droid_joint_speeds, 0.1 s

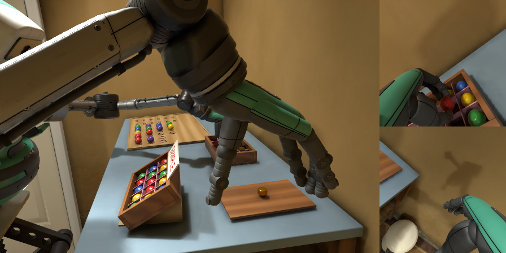R joints 114 82 -75 108 -97 81 -154, 520 -377 216, 0 0 -100, 100 0 0, 96, tips 15 -12 123, 21 106 124, 4 106 125, -13 107 122, -28 104 102. L joints 83 44 -68 87 45 -56 42, 708 193 56, 23 -3 -97, -97 9 -23, 23, tips 14 -26 125, 24 -64 125, 7 -64 125, -10 -42 58, -22 -41 53. Torso joints 171. Base. Camera 379 -637 377, 21 94 -28, 97 -23 -5

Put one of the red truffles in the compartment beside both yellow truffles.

[0.00, 0.00, 0.00, 0.00, 0.00, 0.00, 0.00, 0.00, 0.000, 0.000, 0.000, 0.000, 0.000, 0.000, 0.000, 0.000, 0.000, 0.000, 0.000, 0.000, 0.000, 0.000, 0.000, 0.00, 0.00, 0.00, 0.00, 0.00, 0.00, 0.00, 0.72, -0.001, 0.020, 0.003, 0.000, 0.000, 0.000, 0.000, 0.000, 0.000, 0.000, 0.000, 0.000, 0.000, 0.000, 0.000, 0.000, 0.000, 0.000, 0.00]
